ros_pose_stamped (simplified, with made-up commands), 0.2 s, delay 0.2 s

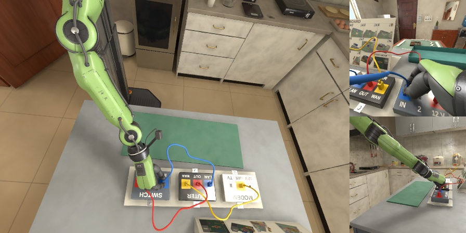R 288 -722 928, 55 -5 -83, -3 -100 4, 0, tips 16 38 124, 17 53 125, 6 44 64, -10 42 56. Base. Camera 259 -807 1538, 9 51 -86, 99 4 12
pose: {position: {x: 0.2884, y: -0.7221, z: 0.9284}, orientation: {x: 0.957, y: -0.007, z: 0.288, w: 0.023}}
gripper: {position: 0.0000}
thumb: {thumb_x: 0.0161, thumb_y: 0.0385, thumb_z: 0.1238}
index: {index_x: 0.0169, index_y: 0.0530, index_z: 0.1254}
middle: {middle_x: 0.0064, middle_y: 0.0444, middle_z: 0.0636}
ring: {ring_x: -0.0098, ring_y: 0.0421, ring_z: 0.0560}
base: {forward: 0.0000, left: 0.0000, turn_left: 0.000}

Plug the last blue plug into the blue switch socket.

pose: {position: {x: 0.2885, y: -0.7225, z: 0.9298}, orientation: {x: 0.958, y: -0.008, z: 0.286, w: 0.019}}
gripper: {position: 0.0005}
thumb: {thumb_x: 0.0181, thumb_y: 0.0633, thumb_z: 0.1132}
index: {index_x: 0.0219, index_y: 0.0279, index_z: 0.1129}
middle: {middle_x: 0.0064, middle_y: 0.0444, middle_z: 0.0634}
ring: {ring_x: -0.0098, ring_y: 0.0421, ring_z: 0.0557}
base: {forward: -0.0002, left: 0.0000, turn_left: 0.000}
